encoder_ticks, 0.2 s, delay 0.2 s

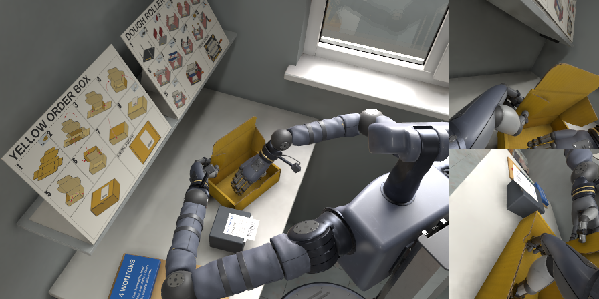R joints 69 14 -87 87 80 -47 -38, 488 118 17, 23 7 -97, -21 98 2, 84, tips 13 -4 125, 19 96 125, 4 95 126, -13 97 122, -27 96 107. L joints 51 76 -69 113 69 -11 76, 540 223 134, 19 -84 -51, -98 -22 -2, 3, tips 15 -46 118, 21 -63 123, 4 -66 123, -13 -69 122, -28 -71 109. Torso joints 695. Base. Camera -261 660 1286, 56 -33 -76, -51 -86 0
2836,2207,1054,3036,2962,1510,1619,84,13,-4,125,19,96,125,4,95,126,-13,97,122,-27,96,107,2624,2909,1263,3337,2828,1918,2916,3,15,-46,118,21,-63,123,4,-66,123,-13,-69,122,-28,-71,109,695,0,0,2048

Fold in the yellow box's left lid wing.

2824,2200,1043,3010,2963,1512,1599,71,15,2,126,21,94,126,4,95,126,-13,97,122,-28,98,106,2622,2869,1281,3319,2790,1890,2948,0,18,-59,113,20,-48,119,4,-59,122,-13,-62,122,-28,-64,109,694,0,0,2048
